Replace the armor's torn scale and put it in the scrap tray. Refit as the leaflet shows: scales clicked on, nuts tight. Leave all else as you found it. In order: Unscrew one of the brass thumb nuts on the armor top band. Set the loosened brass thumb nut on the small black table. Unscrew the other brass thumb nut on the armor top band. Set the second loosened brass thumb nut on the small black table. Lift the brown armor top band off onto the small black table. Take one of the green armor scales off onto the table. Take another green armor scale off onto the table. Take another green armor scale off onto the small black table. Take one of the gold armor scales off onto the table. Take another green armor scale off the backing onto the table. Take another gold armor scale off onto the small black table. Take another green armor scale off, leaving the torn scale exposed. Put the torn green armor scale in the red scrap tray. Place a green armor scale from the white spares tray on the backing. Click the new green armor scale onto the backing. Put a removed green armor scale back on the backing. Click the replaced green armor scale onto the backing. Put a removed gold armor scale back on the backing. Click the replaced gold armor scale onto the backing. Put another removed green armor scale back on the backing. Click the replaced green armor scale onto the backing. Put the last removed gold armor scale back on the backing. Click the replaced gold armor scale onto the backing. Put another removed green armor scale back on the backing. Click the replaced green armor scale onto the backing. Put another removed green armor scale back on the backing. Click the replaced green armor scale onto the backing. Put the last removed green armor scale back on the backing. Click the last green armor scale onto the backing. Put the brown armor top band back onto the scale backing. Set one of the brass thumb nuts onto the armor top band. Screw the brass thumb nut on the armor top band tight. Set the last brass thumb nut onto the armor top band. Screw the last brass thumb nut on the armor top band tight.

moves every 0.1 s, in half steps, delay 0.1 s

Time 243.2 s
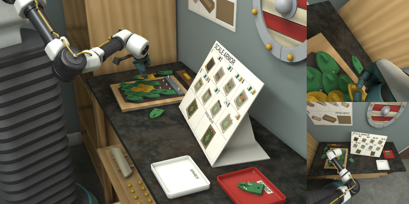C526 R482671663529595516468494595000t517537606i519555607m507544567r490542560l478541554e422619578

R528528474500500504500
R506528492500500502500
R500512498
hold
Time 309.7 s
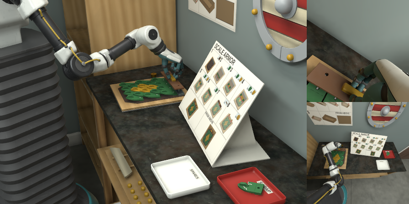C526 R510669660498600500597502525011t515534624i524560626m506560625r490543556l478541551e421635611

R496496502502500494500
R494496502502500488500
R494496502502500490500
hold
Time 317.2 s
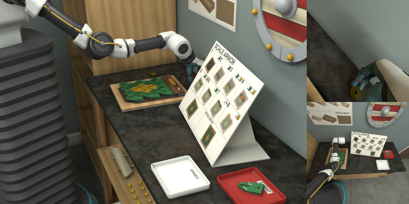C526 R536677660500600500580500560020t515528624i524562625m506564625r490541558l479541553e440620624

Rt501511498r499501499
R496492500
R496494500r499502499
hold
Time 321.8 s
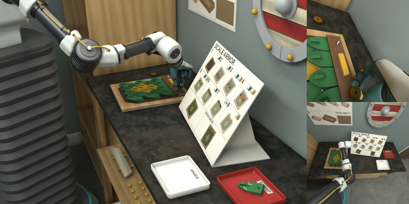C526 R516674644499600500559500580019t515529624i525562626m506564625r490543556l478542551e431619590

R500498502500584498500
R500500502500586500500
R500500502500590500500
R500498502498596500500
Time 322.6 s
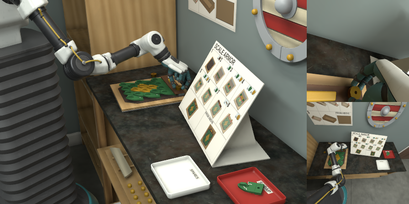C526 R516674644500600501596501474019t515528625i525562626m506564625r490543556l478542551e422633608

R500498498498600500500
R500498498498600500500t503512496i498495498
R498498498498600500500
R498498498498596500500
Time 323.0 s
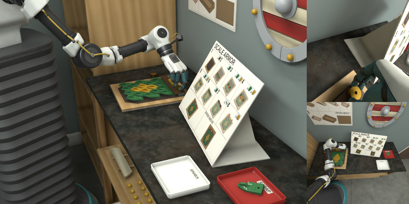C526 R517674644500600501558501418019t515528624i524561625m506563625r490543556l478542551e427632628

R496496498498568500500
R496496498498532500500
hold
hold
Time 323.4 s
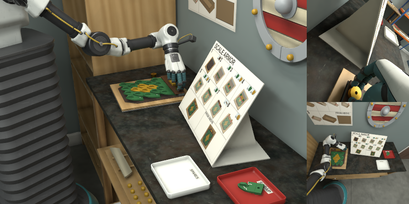C526 R517674644500600500522500402019t516528624i523561625m506563625r490543556l478542551e434623640

R496498500500502500500t502511497i500496499m500496499
R496500502500498500500t501505499i500498500m500499500
R496500502500464500500t500499500i500501500m500501500
R496500500500426500500t500497500i499503500m500503500
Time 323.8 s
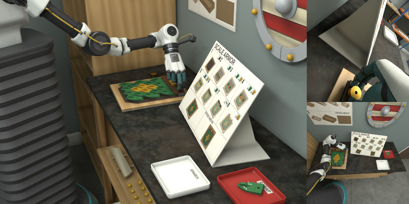C526 R517674644500600500530500404020t516528624i524563626m506564625r490543556l478542551e433625639

R496498500500404500500t499495500i499504500m500504500
R496496500500398500500i500503500
R496494500500396498500
R496496500500396498500t499500500i500503500m500502500r500499502l500499501
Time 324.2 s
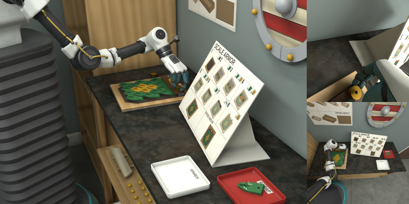C526 R516675644500600500583500445029t516523624i523566626m506568625r490543556l478542551e424634621

R496496502500394498500i500503500r500498506l501498505
R498494502502394500500r500499505l500499504
R498494502502396500500r500499503l500499503
R498494500502396500500r500500502l500500502
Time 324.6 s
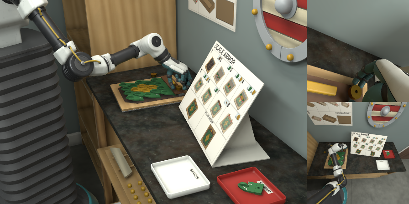C526 R516675644500600499599500516031t515524624i523569626m506570625r490541561l478540555e422631599

R498496502502404500500
R498494502502412500500r500500502l501500502
R498494502502416500500t500504500i500494500m500495500r500499504l501499503
R500494502502420500500
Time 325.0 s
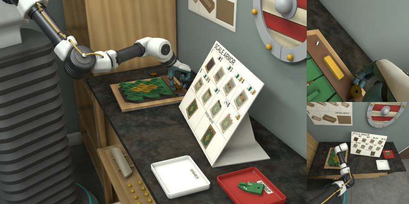C526 R516675644500600499570501571029t515524624i523568626m506569625r490541564l478539558e429621590

R500494500502422500500i500494500m500495500
R498494502502446500500t500503501i500499500m500495500
Rt500499500i500498499m500499499
R498496500502498500500t500505499i500496499m500499499r500500499
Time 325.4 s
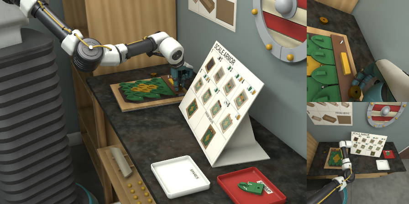C526 R516674644500600500539500592023t515526625i524565626m506564626r490540566l479539559e434618592

R498496500500504500500t501508498i499495499m500498499r500500497l501500497
R498496500500504500500
R498496502500506500500t500508498i499495499m500496499r500500497
R498496500500528500500i500495499r500500497l501500497
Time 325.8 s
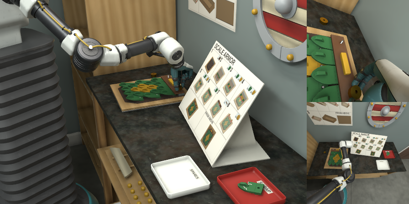C526 R516675644500600500541500591021t515527624i523564626m506564625r490540563l479539557e434618593

R498496500500554500500
R496496500500574500500r500500497
R496496502500580500500r500501497l500501498
R498496502500580500500
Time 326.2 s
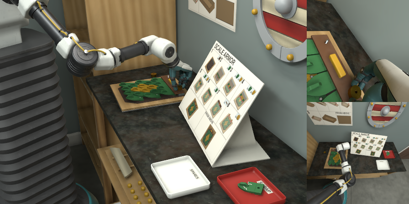C526 R516674644500600500572500569021t514528624i524563626m506564625r490540560l479539554e429620589

R498496502500586500500t502509498i499494498m500495498r500501498l500501498
R498496500498594500500t503511498r500501498
R498496500498600500500t503511497i498494498m499494498l500501499
R498496502498602500500r500501499l500501499
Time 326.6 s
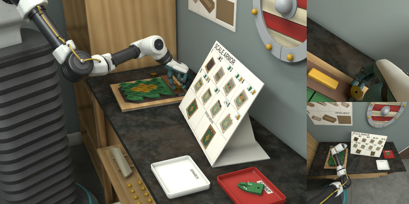C526 R516674644500600501599500514020t515528624i525563626m507564625r490541557l479540552e423629597

R498496502498602500500t502511497r500501499
R498496500498602500500m500495498l500501499
R498496500498602500500r499501499
R498496500498602500500
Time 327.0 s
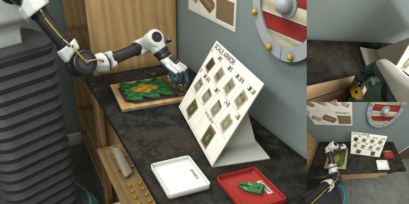C526 R516675644500600501584500445020t516528624i524563626m506564625r490542556l478541551e423635617

R498496500498600502500
R498496500500600502500t501510498r500501500
R496494500500574500500t501505499i500498499m500498499
Rt501500500i500501500m500501500r500499500
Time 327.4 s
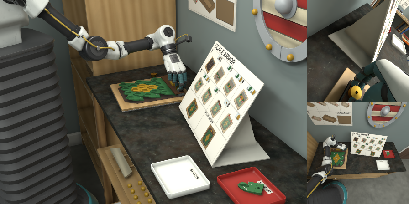C526 R516675644500600501529501404020t515528624i524562625m506564625r490543556l478542551e431627637

R496496500500482500500t501497500i500503500m500502500r500499500
R496496500500436500500t500495500i500504500m500504500
R496496498500408500500i500504500
R496496498500400498500t500498500i500505500m500503500r500500501l500499501
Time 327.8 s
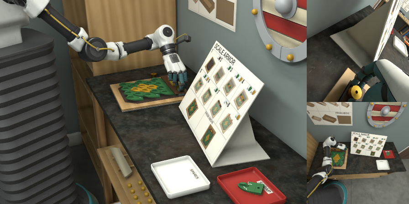C526 R516674644500600500548500412027t516525624i524566625m506567625r490542556l478542551e431628636

R498496500500398498500i500503500m500502500r500498503
R498498502500396500500r500499506l500499504
R498496502500396500500t499500500l501499503
R498496500502396498500r500500503l501499506
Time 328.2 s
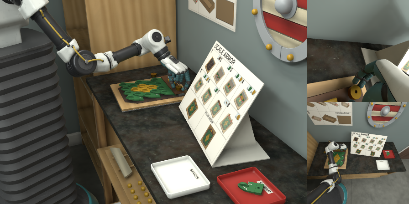C526 R516675644499600500594500465031t516523624i524570625m506570625r490540560l478540553e422635617

R498496500502396498500r500500502
R498496500502398500500r500500502l500499504
R498494502502402500500r500500502l500500502
R500494502502410500500r500500502
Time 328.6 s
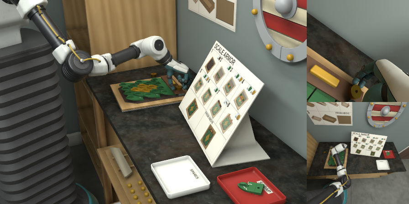C526 R516675644500600499593500536031t515523624i524570625m506570625r490540564l478539559e423629596

R500496502502416500500t500505500i500495500m500495500r500500502
R500496500502420500500
R500494500502420500500i500495500m500495500
R500494500502438500500t500504500i500495500m500495500
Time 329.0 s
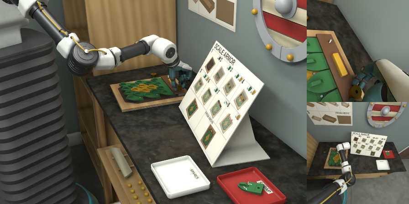C526 R516675644501600499557500582024t515527624i524566626m506566626r490540566l478539559e430620590

Rt500499500i500494500m500500499
Rt500504499i500498499m500499499
R498496500500502502500t500509498i499497499m500498499r500500498l501500498
R498496500500504502500t501511497i499497498m500496499r500500497
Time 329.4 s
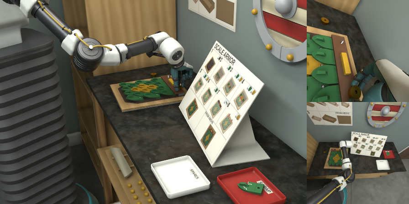C526 R516675644500600500539500592022t515527624i524564626m506564625r490540565l479539559e434617593

R498496502500504500500t500508498i499497499m500497499l501500497
R498496502500520498500t500508498i499495499m500496499r500500497
R498496502500548500500r500500497l500500498
R496496502500570500500t501510498i499495499m500495499l500500498
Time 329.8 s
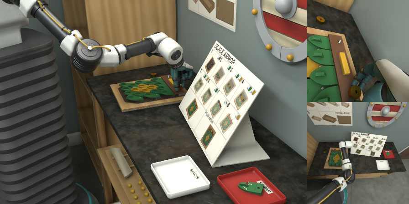C526 R516675644500600500548500588021t515528624i524564626m506564625r490540562l479540556e433618592

R498496502500578500500r500500497l500500498
R498496502500580500500t502511497m500495498l500501498
R498496502500584500500t502512497i499494498m500494498r500501497l500501498
R498496502500592500500l500501498
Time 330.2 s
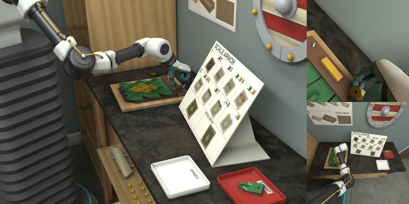C526 R516675644500600501590500543020t515528624i524564626m507564625r490540559l479540553e425626592

R498496502500598500500r500501498l500501498
R498496502498602500500r500501498
R498496502498602500500
R498496502498604500500
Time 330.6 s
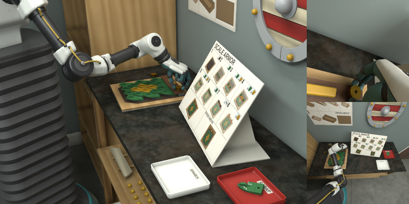C526 R516675644500600501597500475020t515528624i524563625m507563625r490542556l478541551e421634610

R498496502498604502500r499502499
R498496502498600502500
R498496500500600502500
R498496500500602502500
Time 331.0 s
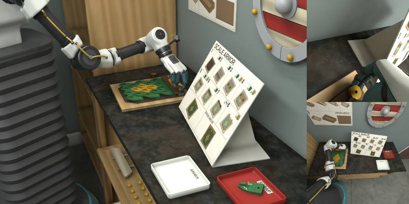C526 R516675644501600501564500423020t514528624i524563625m507563625r490543556l478541551e425633626

R498494500498584502500
R496494502498546502500t503512497i499496499
hold
R496494500500502500500
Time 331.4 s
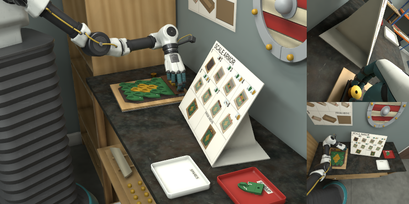C526 R516675644500600500522500402020t514528624i524563625m507564625r490543556l478541551e434624640

hold
hold
R498496500500502500500t503510498i500496499m499495498
R498496500500496500500t501504499i500499499m500498499
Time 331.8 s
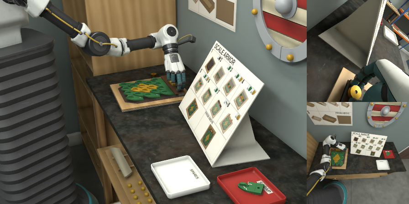C526 R516675644500600500521500402021t514528624i524563625m506564625r490543556l478541551e434623641

R498496500500464500500t500499500i500501500m500501500
R498496500502426500500t500497500i500503500m501503500
R496496500500402500500t500495500i500505500m500505500
R496496500500396500500
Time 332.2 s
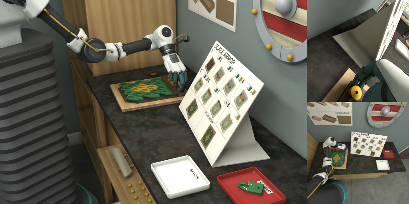C526 R517674644500600500553500415025t515526624i524566625m507566626r490543556l478541551e430628635

R496496500500396500500t500498500i500504500m500503500r500500501
R498496500500394500500i500502500l500499504
R496498500502396500500m500501500r500498506l500499503
R498498500502398500500t501501500r500499504l501498506
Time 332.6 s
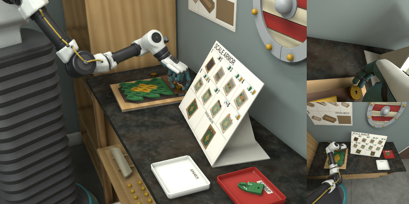C526 R516674644500600499596500473032t514523624i524570625m507570626r490543557l478541553e422634614

R498498500502396500500r500498506l501499504
R498496500502400500500r500500503l500500503
R498496500502406500500l500500502
R498496500502414500500r500500502
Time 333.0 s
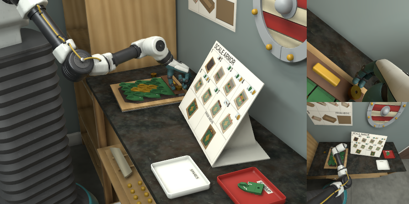C526 R516675644500600499590500543031t515524624i524570625m507570626r490541563l478540558e424628595

R498496500502420500500t500505500i500495500m500494500r500499503l501499502
R500496500502422500500
R500496500500422502500i500495500m500494500
R500496500502440502500t500499500i500495500m500494500
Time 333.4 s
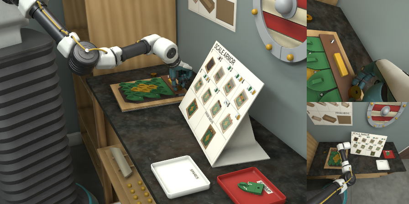C526 R516675644501600500553500585024t516527624i524566625m507565626r490540566l479539560e431620590

Ri500495500m500499500
Ri500497500
Rt500506499m500498499l500500499
R496496500500504500500t501511498i499498499m500495498r500500497l501500498
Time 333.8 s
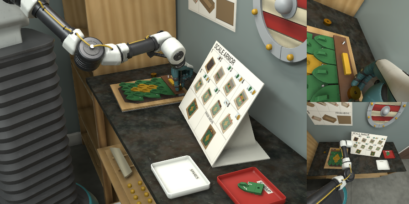C526 R516674644500600501535499594023t515525624i524563626m507564626r490540566l479539560e435617593

Rt500508499i499498499m500496499l501500497
R496498500500520500500t501508498i499497498m500496498r500500497
R496496500498548500500t501508498i499496499r500500497l501500497
R496496500498570500500m499495498
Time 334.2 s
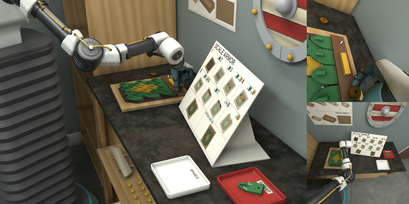C526 R516675644500600500550500587021t515528624i524564625m507563625r490540562l479539557e433618591

R496496502500580500500t502509498i499495499m499494498r500500497l501501497
R498496502502582500500t502510498m499493498r500500497
R498496502500586500500i499494498l500500498
R498498502498594500500r500501497l500500498
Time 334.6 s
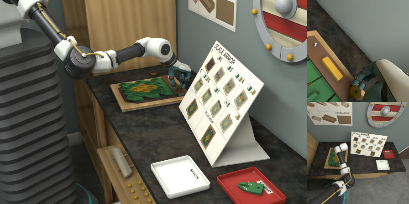C526 R516674644499600501589500546020t515528624i523564626m506563626r490540559l479539554e425626592

R498498502498600500500l500501498
R498496502498602498500
R498496502498604500500
R498496502498604500500t501511497r500501499l500501499
